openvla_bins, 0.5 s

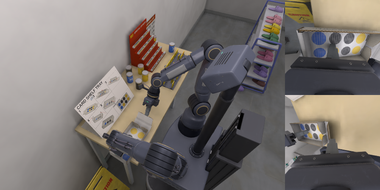R 28 111 1117, -24 86 45, 48 -31 82, 0. L -90 298 1051, 15 42 89, 51 -81 30, 0. Base. Camera 1851, -2 -62 -79

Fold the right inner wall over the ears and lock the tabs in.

127 126 124 122 125 130 1 128 128 128 128 128 128 0 128 128 128
